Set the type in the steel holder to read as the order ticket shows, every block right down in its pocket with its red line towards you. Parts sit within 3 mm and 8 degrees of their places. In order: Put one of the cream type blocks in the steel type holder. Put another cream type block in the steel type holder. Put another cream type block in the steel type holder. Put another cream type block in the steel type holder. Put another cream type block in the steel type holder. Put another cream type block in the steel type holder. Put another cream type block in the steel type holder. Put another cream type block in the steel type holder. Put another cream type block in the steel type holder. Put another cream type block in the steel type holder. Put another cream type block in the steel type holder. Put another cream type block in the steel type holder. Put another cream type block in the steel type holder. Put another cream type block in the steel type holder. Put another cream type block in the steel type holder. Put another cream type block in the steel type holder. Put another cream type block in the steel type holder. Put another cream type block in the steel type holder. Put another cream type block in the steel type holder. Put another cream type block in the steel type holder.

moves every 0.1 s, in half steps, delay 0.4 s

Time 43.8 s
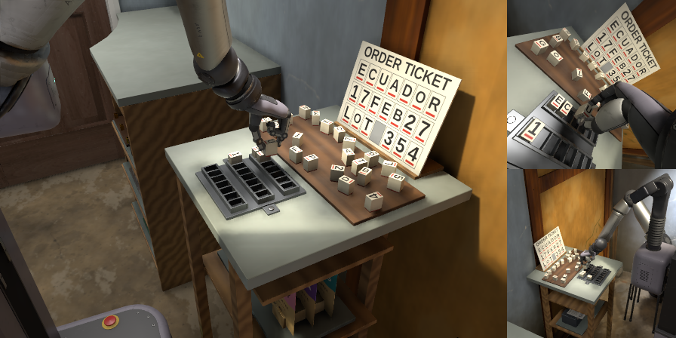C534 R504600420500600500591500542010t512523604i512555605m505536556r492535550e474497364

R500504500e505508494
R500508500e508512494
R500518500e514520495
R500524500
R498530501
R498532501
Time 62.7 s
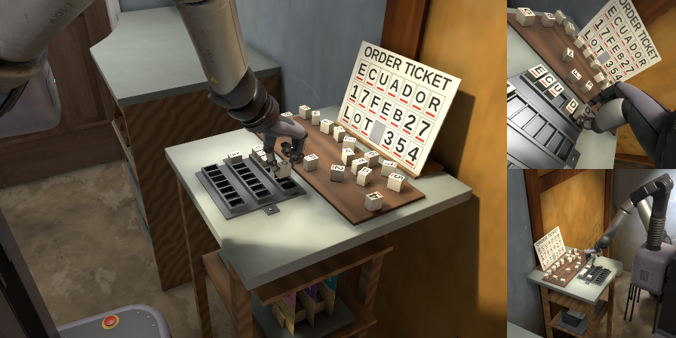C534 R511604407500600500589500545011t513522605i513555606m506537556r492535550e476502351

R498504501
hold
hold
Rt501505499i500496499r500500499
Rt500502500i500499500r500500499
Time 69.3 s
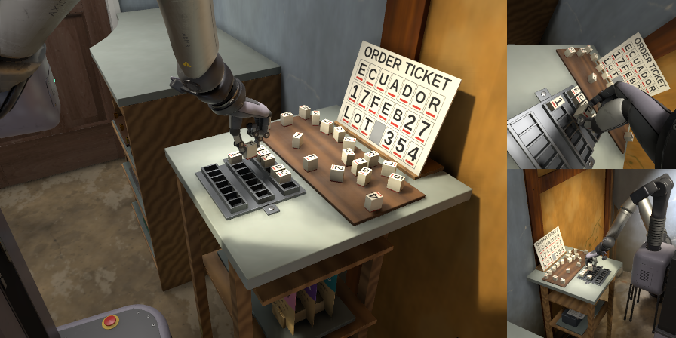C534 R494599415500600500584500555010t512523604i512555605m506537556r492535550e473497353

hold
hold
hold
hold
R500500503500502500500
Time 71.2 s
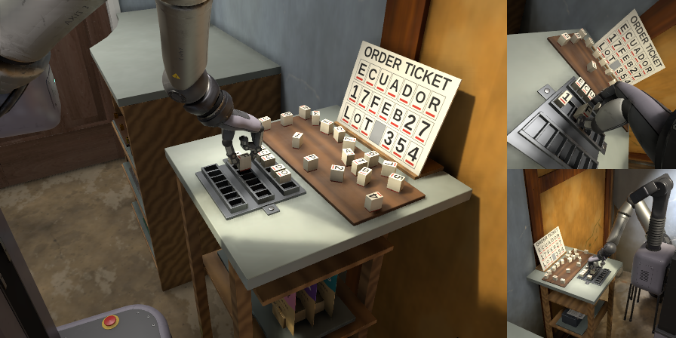C534 R492605414500600500589500545010t512523604i512555605m506537556r492535550e478503357

hold
hold
Rt500504499i501495499
Rt500501500i500498500
Rt500499500i500501500
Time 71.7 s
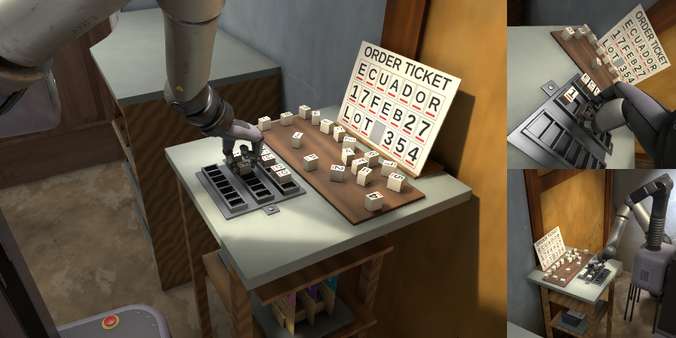C534 R492608414500600500589500545012t512522605i512556606m506537556r492535550e480506358

R498500501t500498500i500502500
R498494501t500497500i500503500
R498482501t500496500i500504500
R500466503500498500500t500495500i500506500m500500503r500499502
R504454505500496500500m500500505r500499504
R516452518500488500500r500499504e472462493
R531456532498476501500m499500503r500500503e477466502
R556470556498460501500
R577484575500446500500m500500501r500500501
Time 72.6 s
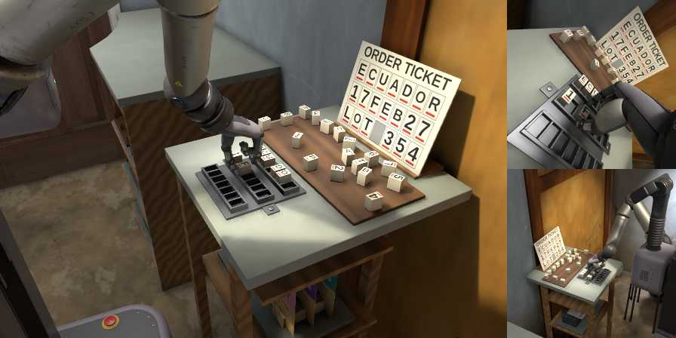C534 R492605415500600500589500545020t512517605i512562606m506537559r492534552e477502357

R591498590500434500500m500500501
R598506597502430499500
R594512592502432499500
R583516583502438499500
R559514561500452500500
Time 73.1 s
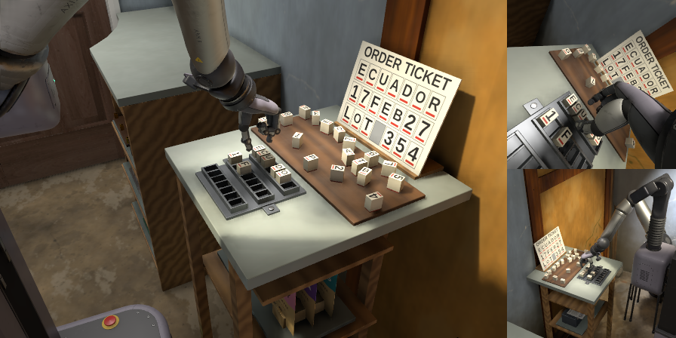C534 R503600425499600500574501567022t512516604i513564606m505536562r492534555e475498362

R538510542500468500500
R518504521
hold
hold
hold
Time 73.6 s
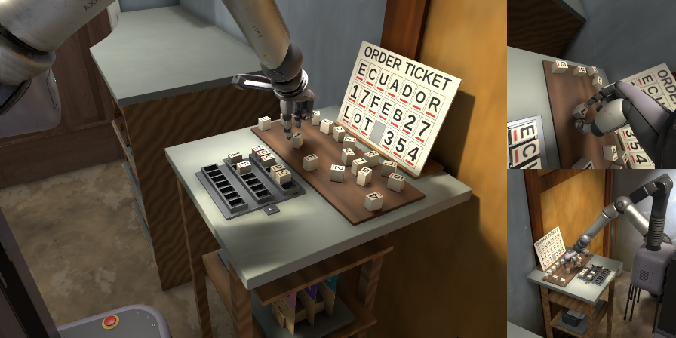C534 R519602440499600500542501591022t512516604i513564606m505536562r492534555e478505379

hold
R498506501
R497516500
R497524500
R497526500
R498522501
R498516501
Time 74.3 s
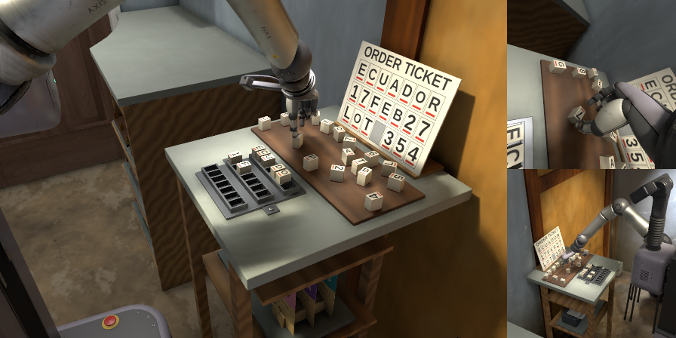C534 R520603441500600500540500592022t512516604i513564606m505536562r492534555e478507380

hold
R497504500
hold
R497500500
hold
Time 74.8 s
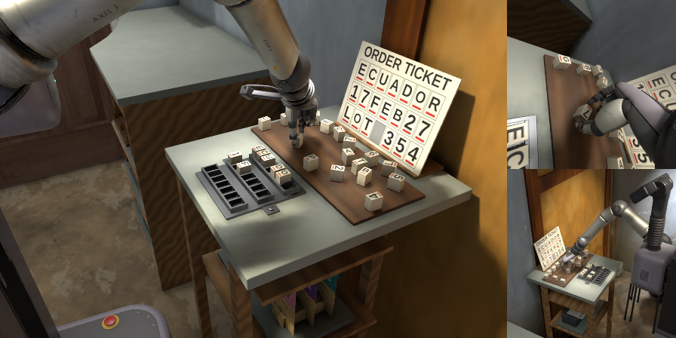C534 R520608441500600500540500592022t512516604i513564606m505536562r492534555e480510380

hold
Rt500509500i500491500
Rt500502500i500496500
Rt501507499i501493499m500500498r500500499
R498496501t500505500i500493500m500500501r500500501
R498490501t500504500i500495500m500500501
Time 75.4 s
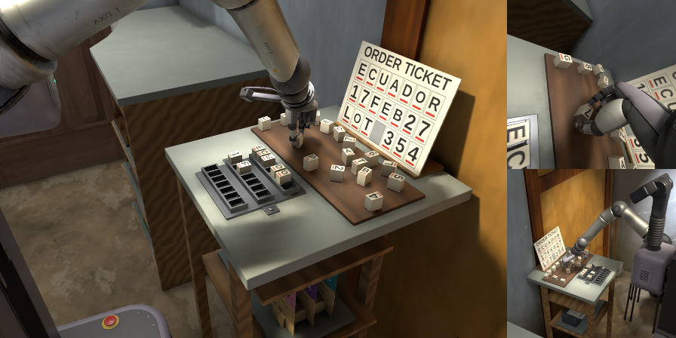C534 R520608441500600500540500592019t512517605i512562606m505536562r492534555e481510379

R498482501t500499500i500499500r500500501
R497466500t501504499i501495498m500500498r500501498
R497452500500498500500m500500497r500500497
R492446496500488500500t501508499i501494499
R487448492499472498500i500495499m500500497r500500498
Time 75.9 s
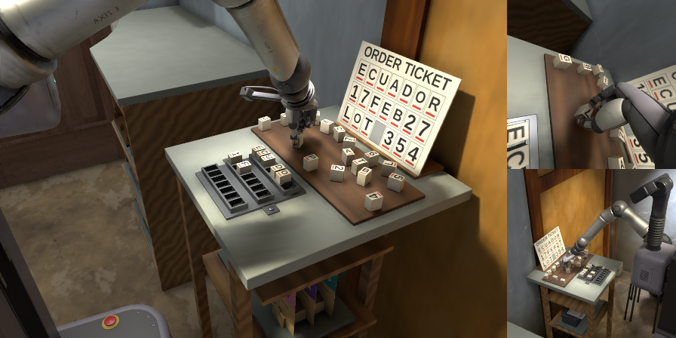C534 R520607441500600500540500592012t512521605i513556606m505536562r492534556e480510380

R474462484499446498500r500500498e493482478
R465476476500422500500i500494498m500500497r500500498e504498472
R456488467500400500500
R451494464500386500500
R447498462500378500500r500501499
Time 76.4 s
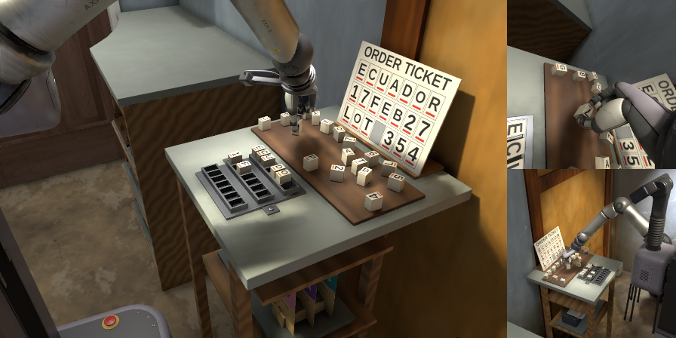C534 R518598440500600500528500596010t513523605i513555606m505537558r492534552e477503378

R444498461500376500500
R443500460498374501500
R443500460498374501500e506522525
R443500460497374500500t499506498m500501499r500500499
R443502460498374501500
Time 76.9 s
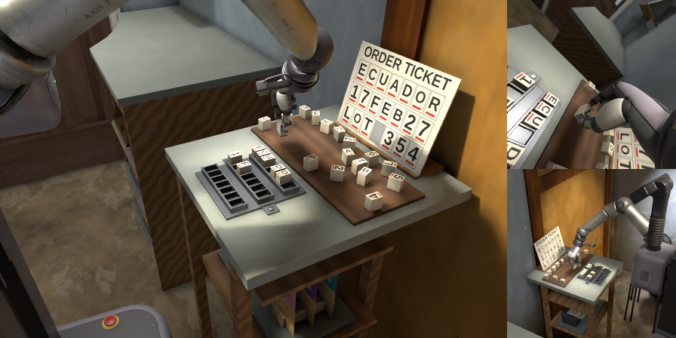C534 R509597433501600500455500589010t513523605i512555605m505536556r492535550e480507374

R444506461498374501500
R444510461498378501500
R450512465498386501500
R456512470500400500500
R466510478500424500500
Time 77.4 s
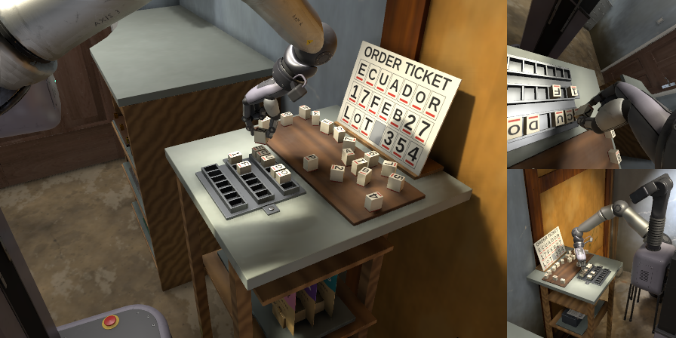C534 R498597425501600500403500523011t512523604i513555605m505537555r492535549e481511379

R477506485500450500500
R487504492
R493500498499488498500
hold
hold
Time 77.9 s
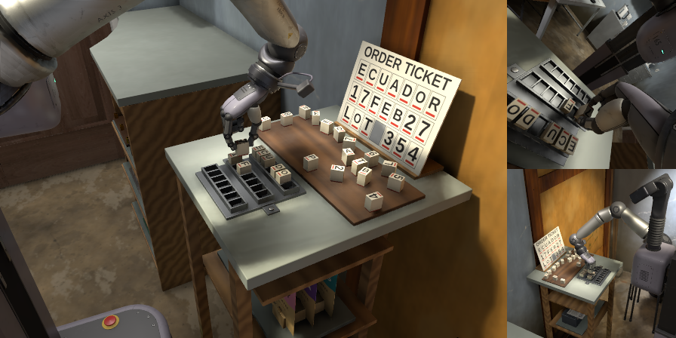C534 R490600419500600500408500460011t511523604i513555605m505537555r492535549e479510385

R498498501500500500500
hold
R498502501
R497506500500502500500
R497514500500504500500t502506499i501494499e500506507
R497522500
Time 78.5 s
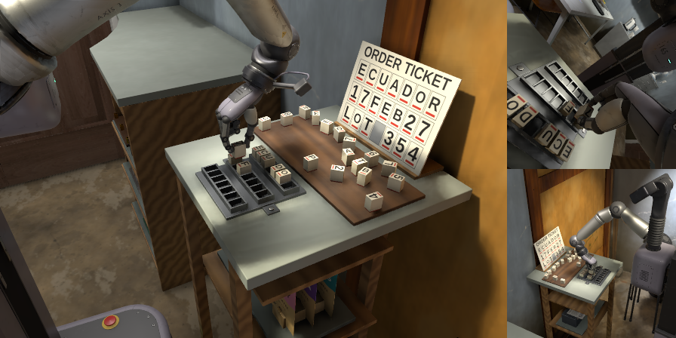C534 R490600419500600500411500455011t511523604i513555605m505537555r492535549e478509385

R497528500
R498532501
R497530500
R498528501
R498522501
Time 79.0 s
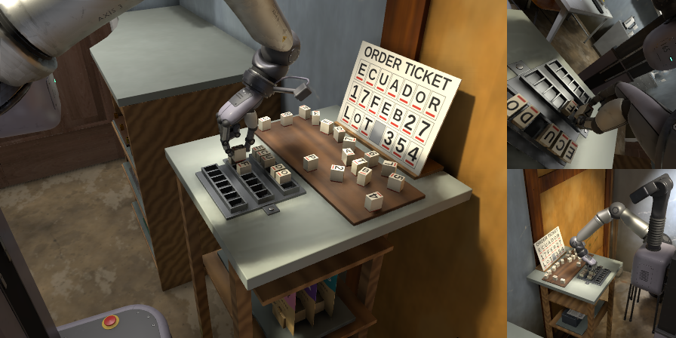C534 R490603419500600500410500456011t513523604i513555605m505537555r492535549e479511386

R498516501
hold
R497504500
hold
hold
